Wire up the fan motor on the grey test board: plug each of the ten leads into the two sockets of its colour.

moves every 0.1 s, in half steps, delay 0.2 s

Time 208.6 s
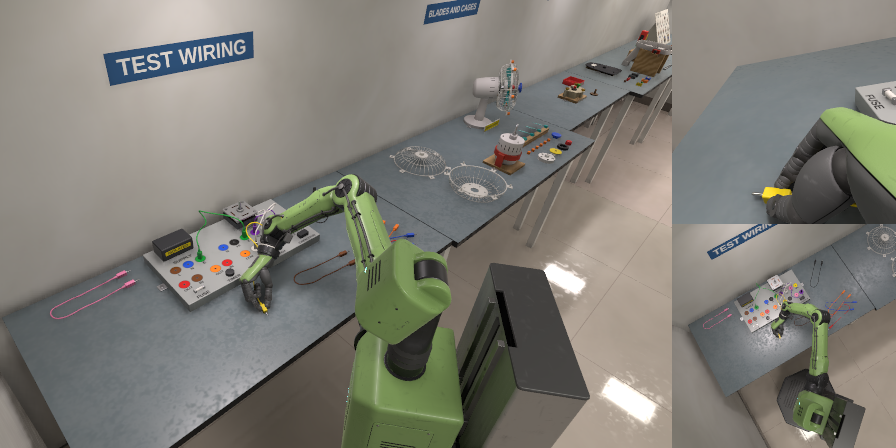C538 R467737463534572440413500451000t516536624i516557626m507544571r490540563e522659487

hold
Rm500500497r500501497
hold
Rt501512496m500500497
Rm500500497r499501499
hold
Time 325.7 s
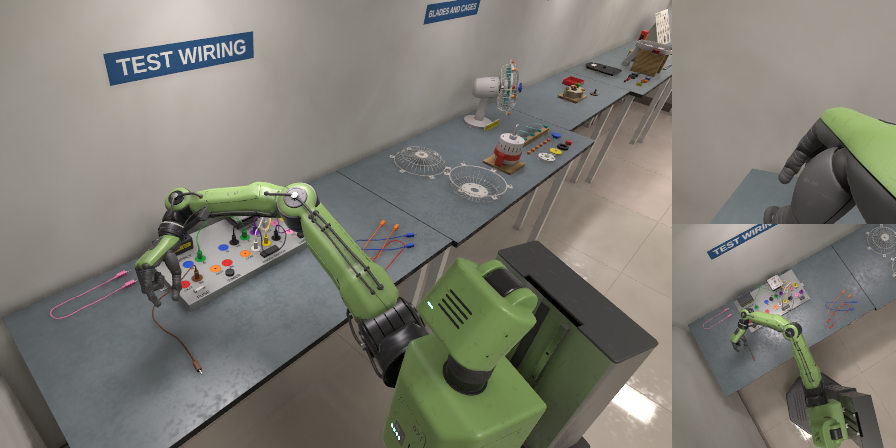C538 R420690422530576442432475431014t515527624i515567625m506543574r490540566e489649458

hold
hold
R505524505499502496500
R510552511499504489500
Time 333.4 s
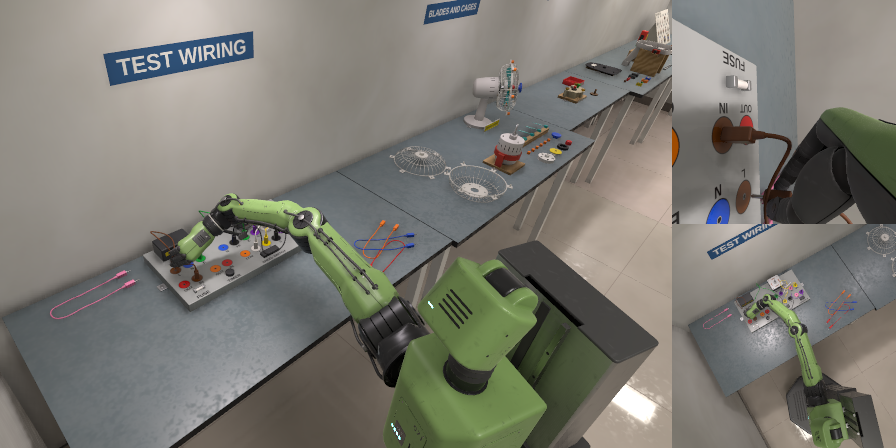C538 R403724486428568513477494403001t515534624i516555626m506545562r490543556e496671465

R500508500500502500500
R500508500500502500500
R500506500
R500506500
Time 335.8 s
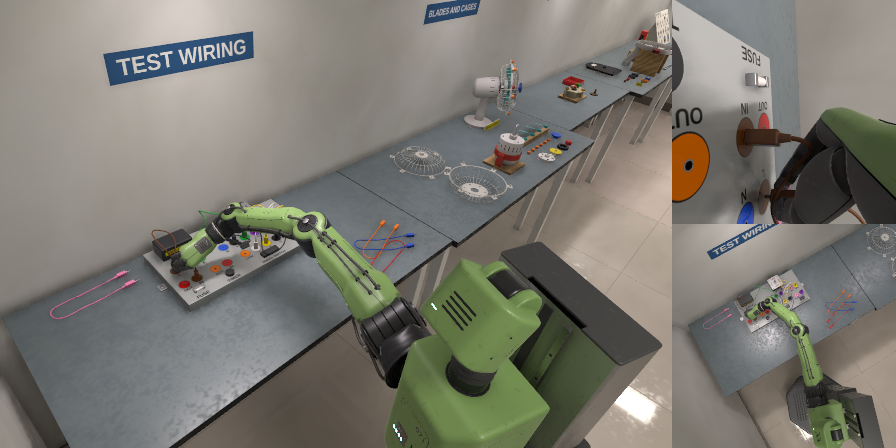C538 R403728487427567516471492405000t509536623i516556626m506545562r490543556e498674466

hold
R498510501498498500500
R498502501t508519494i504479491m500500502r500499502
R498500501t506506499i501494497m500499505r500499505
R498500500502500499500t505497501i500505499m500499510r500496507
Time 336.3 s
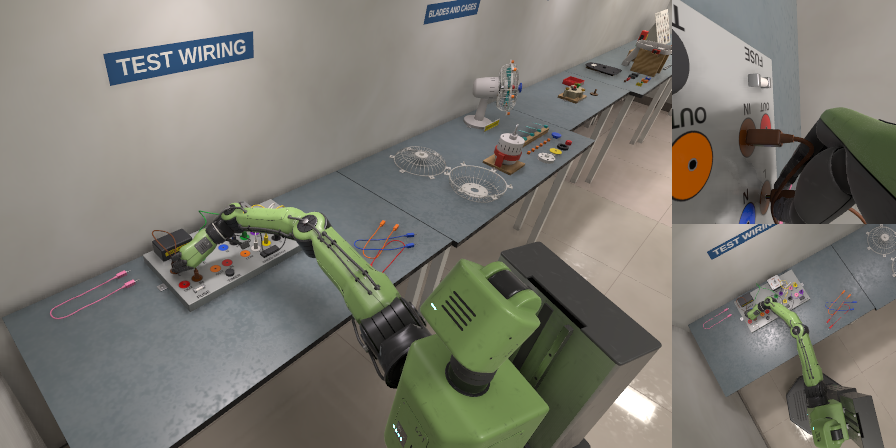C538 R403729487427567515472492404000t510536623i516556626m506545562r490543556e498675466

R498492500502498499500t504496501i499507500m500499506r500498507
R496480499502496500500t504496501i499507500r500499506
R496472501502494500500t502497500i499504500m500500502
R496472499504494501500t501497500i500501500
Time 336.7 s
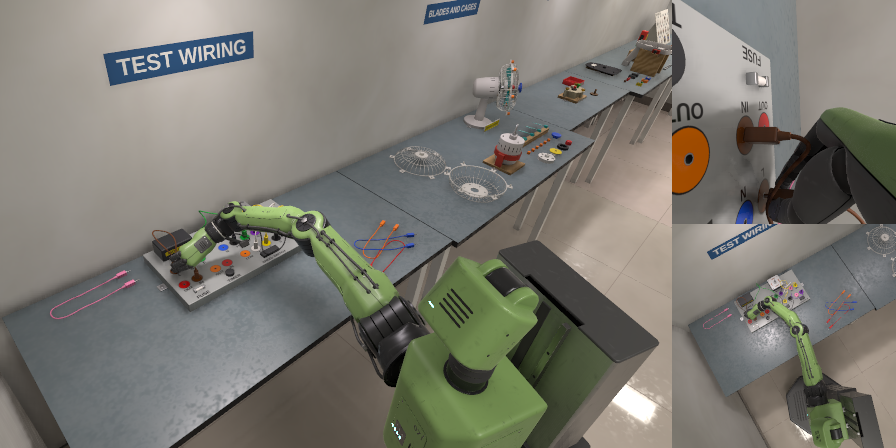C538 R403728487427567515473492404003t514533624i516560625m506544571r490540563e498674466

R498484500t500499500m500500502
Rt499500500i500499500m500500502
Rt499501500
R500500500
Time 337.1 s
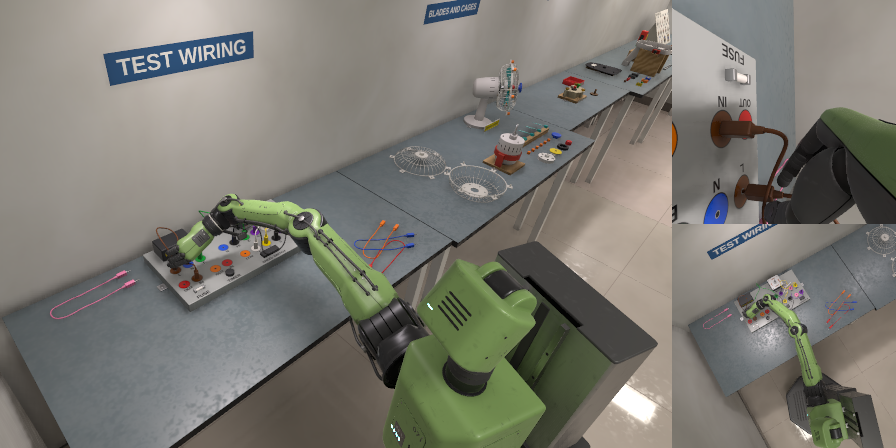C538 R402723487427567514477494403008t516530624i515563625m506543572r490540566e496671465

hold
hold
Rt500504500i500496500
R502500500t500505500
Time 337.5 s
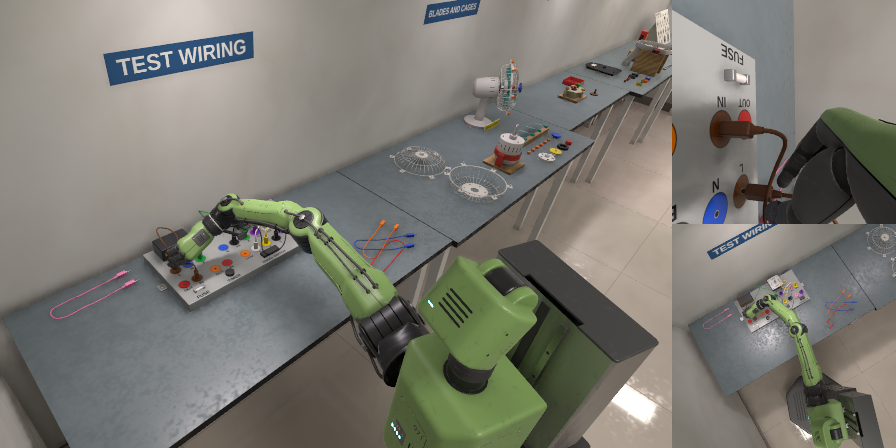C538 R402723487427566514476494403007t515531624i515563625m506543574r490540566e497671465

Rt500505500i501495500
Rt500505500i501495500
Rt500505500i501495500
Rt500505500i500495500
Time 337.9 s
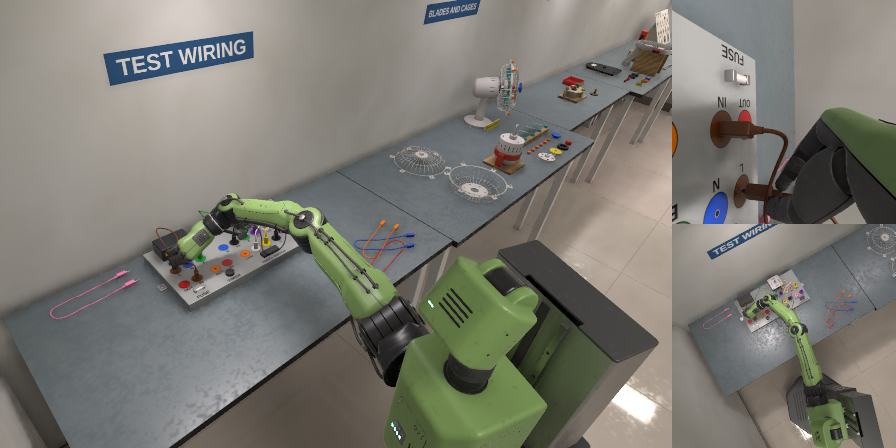C538 R402723487427566514477494403000t515536625i516558625m506543574r490540566e497671465

Rt500505498i500495498
R500504500t501515495i502485495m500500498r500500498
R500508500500502500500t503524490i505476490m500500497r500500497
R500512500t503527489i505474488m500500497
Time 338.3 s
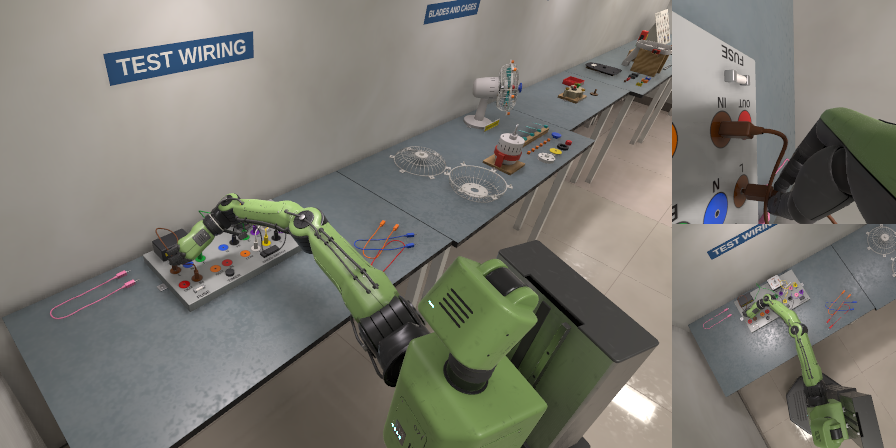C538 R402723487427566514476494403000t515538625i516555626m506543574r490540566e497671465

R500516500500502500500t504528487i505472486m500500497r500500497
R501520502t505529487i506471485m500500497r500500497
R501522502499502498500m500500497
R501524502m500500497r500500497
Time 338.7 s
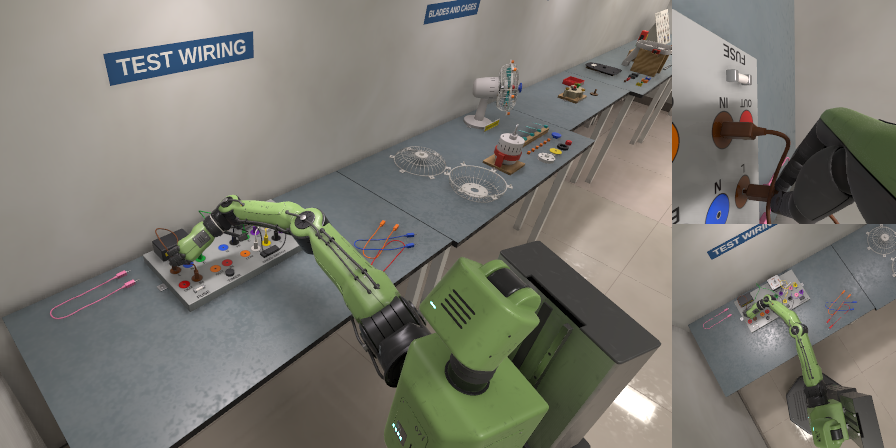C538 R402723487426566515475494403000t513540624i516555626m506544570r490540562e497671465

R499524504499504498500
R499526506m500500497r500501497
hold
Rm500500497r500501498
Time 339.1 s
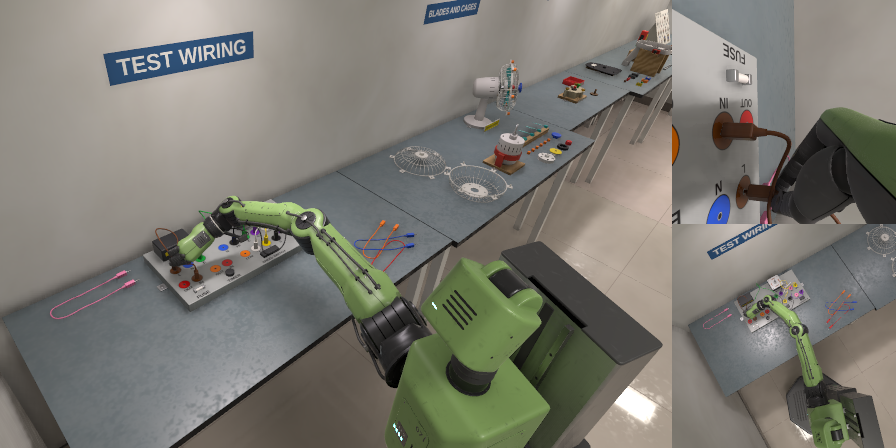C538 R402723487426566516474494404000t512540624i516555626m506544567r490540559e497672465

hold
hold
R505526503499498496500m500501499r500501499
R508526502499496496500
R507526504
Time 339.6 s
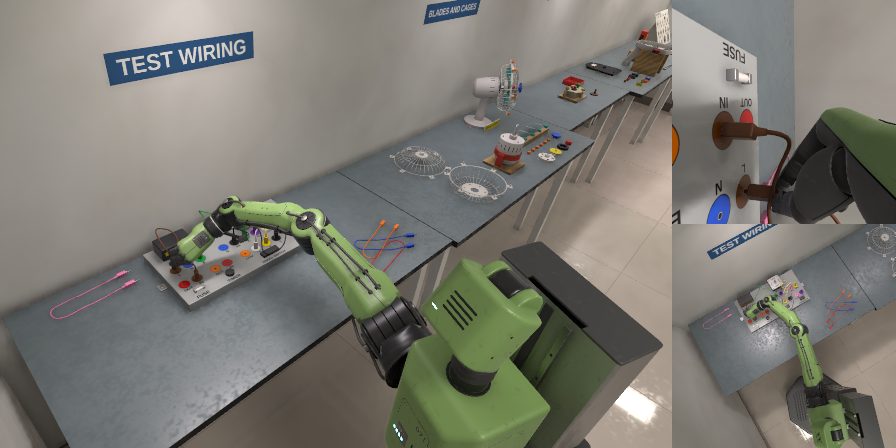C538 R402723487426566516474494404000t512540624i516555626m507544564r490541557e497672465

hold
R503520503
R501522504500502498500
R500522502
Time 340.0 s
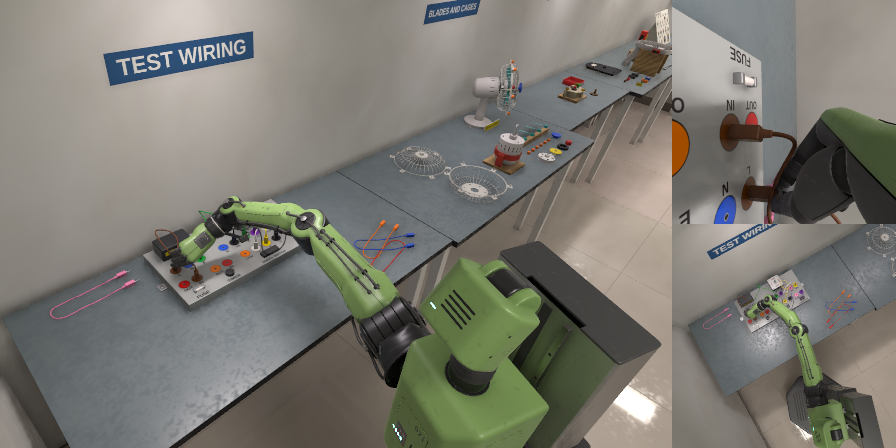C538 R403724487426566515476494403000t512540624i516555626m507545563r490542556e497672465

hold
R501522502
hold
R503522503
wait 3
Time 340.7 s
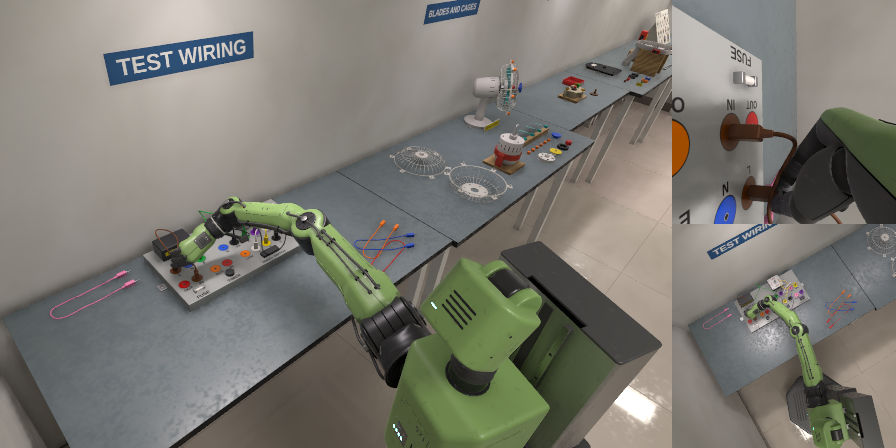C538 R403724487426566515475494403000t512540624i516555626m507545563r490542556e497672465

R500512502499500498500t505525489i505475488m500500501
R498502501499498498500t504510495i502489494m500498503r500499504
R498500501t503493500i500506499m500500506r500498508
Rt502487500i499513500m500499506r500499507
Rt502486500i499514500r500499506
R502498499500498500500t501489500m500500502
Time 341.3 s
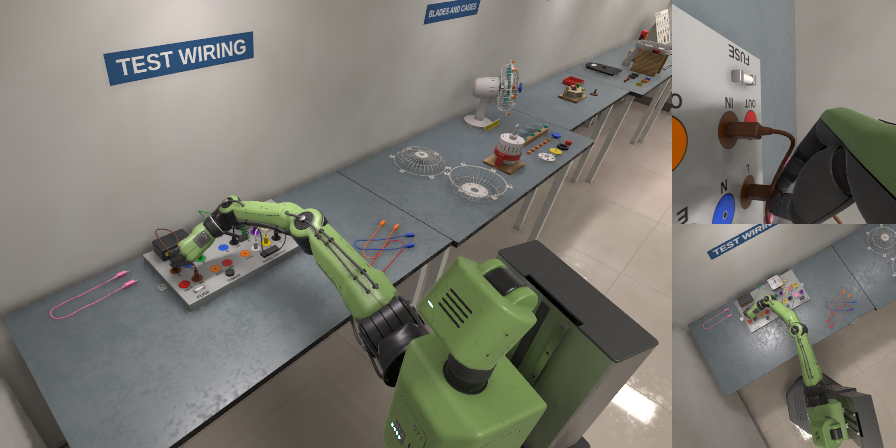C538 R402724487426566514476494403000t514537624i516557625m507544567r490541561e497672465

R513486499496492499500t500497500i500503500m500500502
R525472498491486496500i500499500m500500502r500500501
R540448496487480493500m500500502
R547432493485476494500m500500502
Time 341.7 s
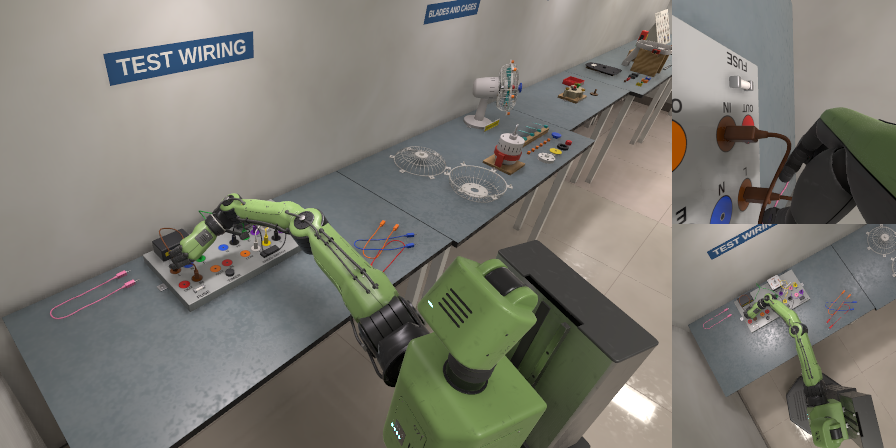C538 R404722487427567510480492402016t515525624i515569625m507544571r490540566e497672465

R532444494490482498500m500500502
R516468496496490499500
R505484497
R502488499498498500500
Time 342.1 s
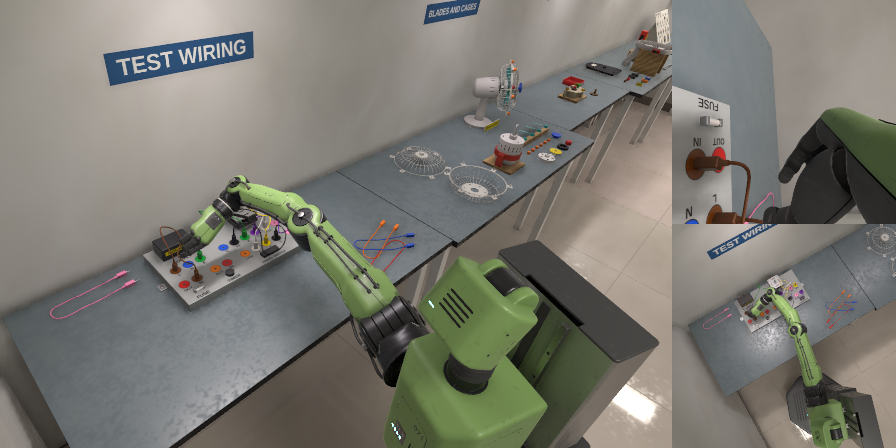C538 R412711485428570494493484401014t515526624i515568625m507543573r490540566e496669464

R500484498495502495500
R499480498492508490500
R494486499494508492500
R484494498497510497500
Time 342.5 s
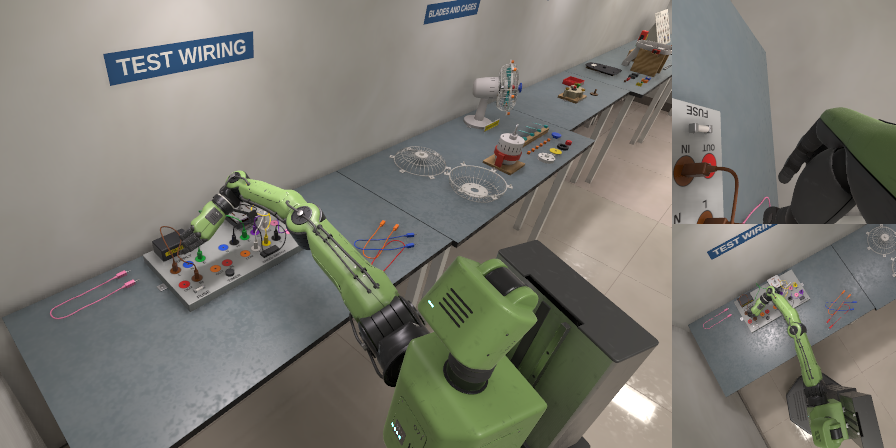C538 R412707485430571492492482402014t515526624i515567625m507543574r490540566e495667464

R452502501500522502500
R423506504504536509500
R412504505507540514500
R414498506508540516500
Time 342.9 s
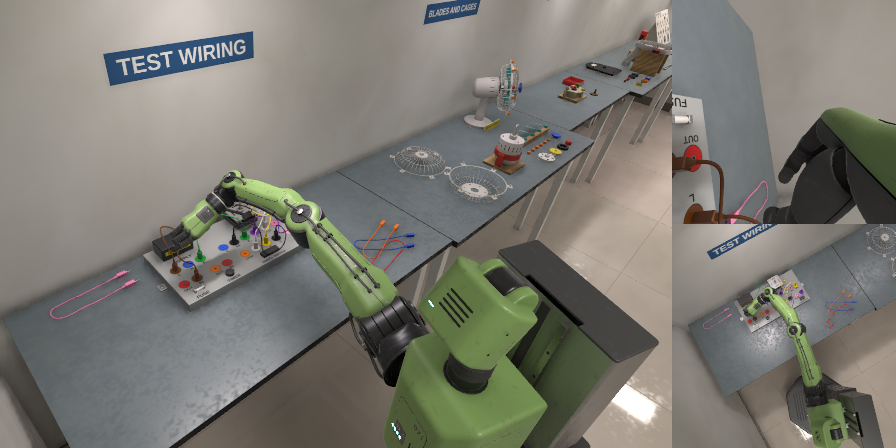C538 R405707485431572500479480404014t515526624i515567625m507543574r490540566e494666464

R422488506510540519500
R433480506508538518500
R448476504508532518500
R460482504506528516500
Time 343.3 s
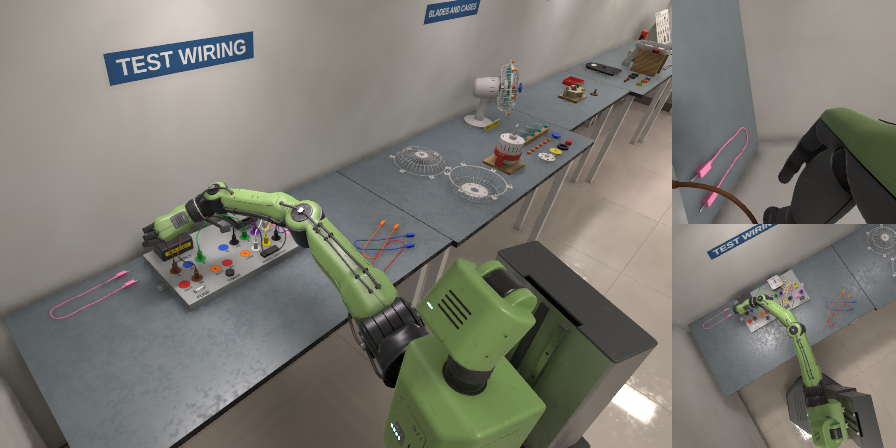C538 R387705487427563526453481413014t515526624i515567625m507543574r490540566e494665463

R468480504504526516500
R477482502503524513500
R481484501503522511500
R485484502503522511500
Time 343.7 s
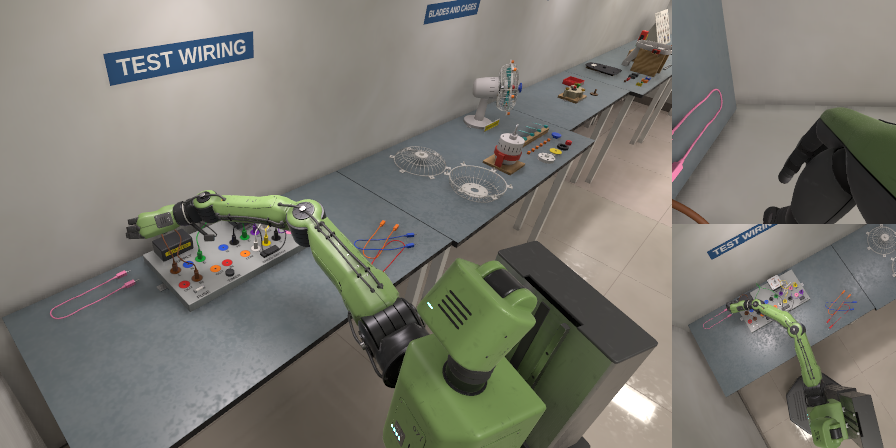C538 R379700489427553544438478424014t515526624i515567625m507543574r490540566e494664464

R487486503501522511500
R491484502501522511500
R493486502502522509500
R496486501502522509500
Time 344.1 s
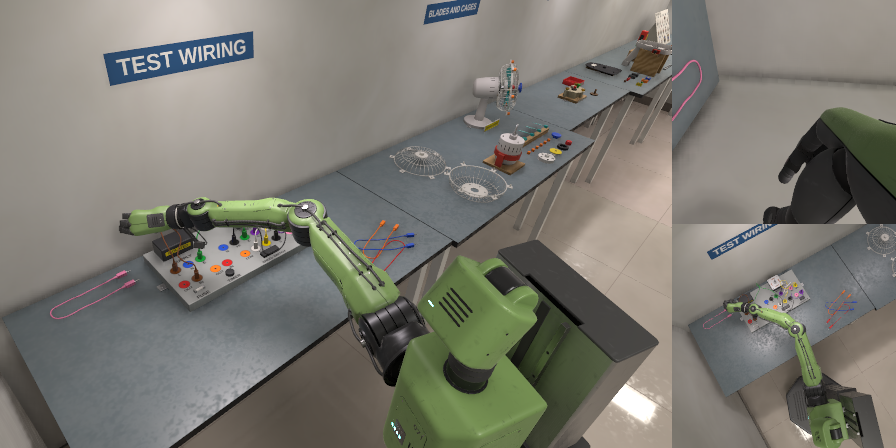C538 R376697490432547557428474435014t515526624i515567625m507543574r490540566e495664464

R500486502500522508500
R504488501500522508500
R508490500500522508500
R510492500500522506500
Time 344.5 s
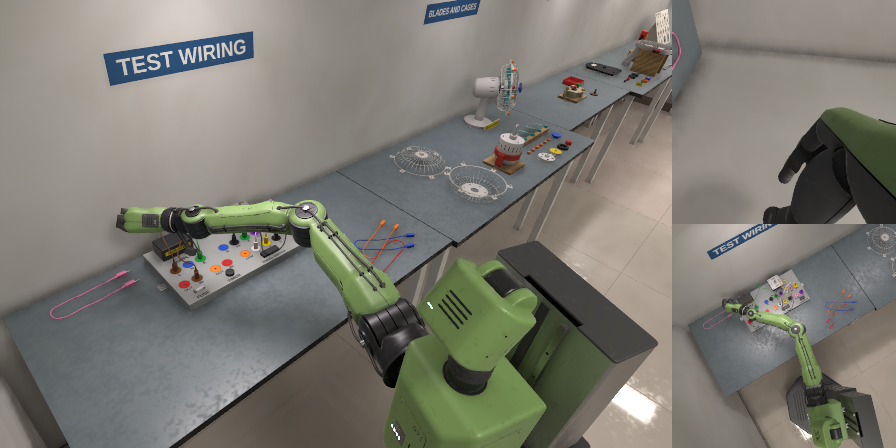C538 R376693491440542568420470448014t515526624i515567625m507543574r490540566e495665464

R513492499500522506500
R517492498500524506500
R519494497499524506500
R521494497499522506500
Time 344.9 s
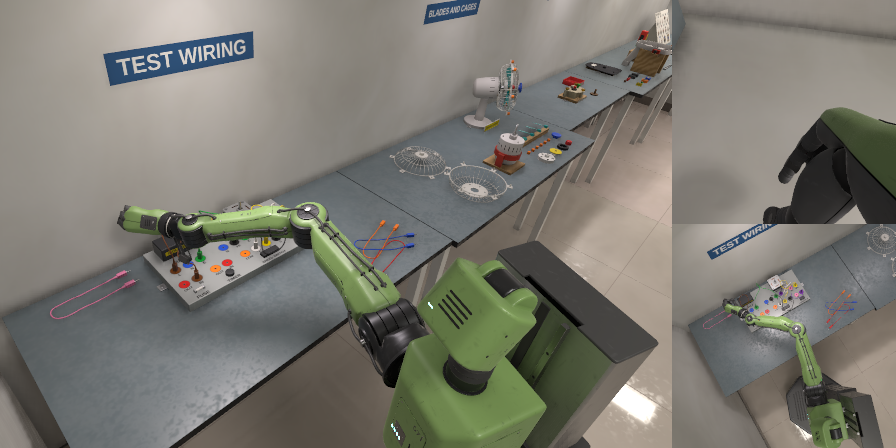C538 R378692492450539578414465463014t515526624i515567625m507543574r490540566e496667465

R523496498499522504500e505528503
R528500497497524503500e504538501
R531500493495526503500e502528500
R537500491495528503500e500518498
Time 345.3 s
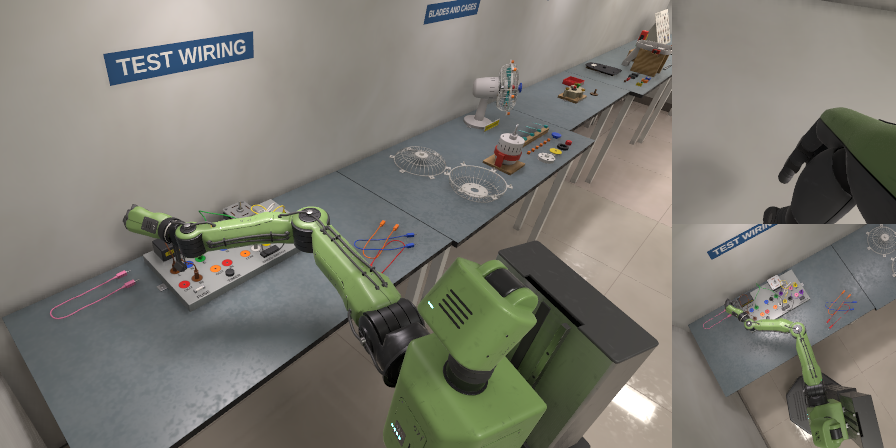C538 R384691491464539585410461479014t515526624i515567625m507543574r490540566e496670465

R547504487496532501500
R558510483492536500500
R569510480488542499500
R577508474484544498500
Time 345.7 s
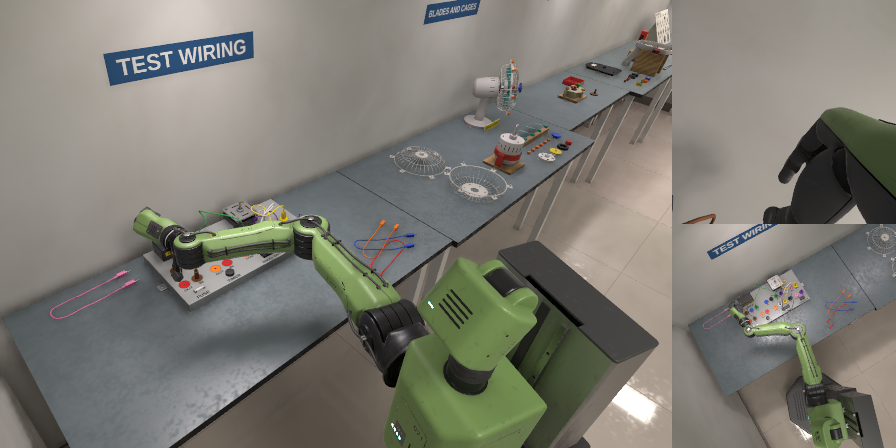C538 R394692489482542589409460501014t515526624i515567625m507543574r490540566e497676465

R573496471475544502500
R561484472468542504500
R538480481464534505500
R517480488466526506500
